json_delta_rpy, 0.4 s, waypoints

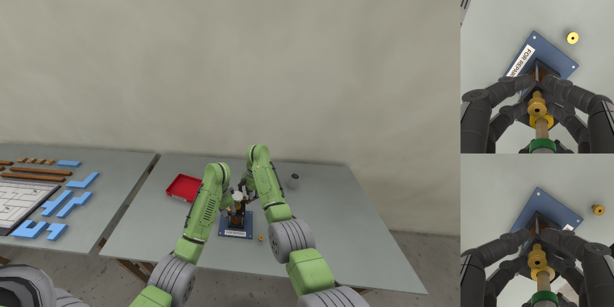R 600 -26 177, -7 10 -99, -83 -56 0, 11, tips 19 -15 145, 18 12 145, -18 18 147, -18 -18 147. L 519 65 177, 7 -10 -99, 83 56 0, 10, tips 18 13 145, 18 -13 145, -18 -18 147, -18 18 147. Base. Camera 119 8 847, 76 7 -64, 10 -100 0

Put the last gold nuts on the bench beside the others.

{"right": {"position": {"x": 8.9, "y": 11.0, "z": 1.4}, "rotation": {"roll": -0.2, "pitch": -0.1, "yaw": 44.1}, "grip": 0.00, "thumb": {"thumb_x": 0.2, "thumb_y": 6.1, "thumb_z": -2.3}, "index": {"index_x": 0.0, "index_y": -6.8, "index_z": -2.7}, "middle": {"middle_x": 0.0, "middle_y": -13.6, "middle_z": -5.7}, "ring": {"ring_x": 0.0, "ring_y": 13.2, "ring_z": -5.8}}, "left": {"position": {"x": -7.2, "y": -11.1, "z": 1.4}, "rotation": {"roll": 0.0, "pitch": 0.0, "yaw": 43.9}, "grip": 0.00, "thumb": {"thumb_x": 0.0, "thumb_y": -5.7, "thumb_z": -1.7}, "index": {"index_x": 0.0, "index_y": 8.2, "index_z": -2.6}, "middle": {"middle_x": 0.0, "middle_y": 13.2, "middle_z": -4.5}, "ring": {"ring_x": 0.0, "ring_y": -12.5, "ring_z": -4.7}}}
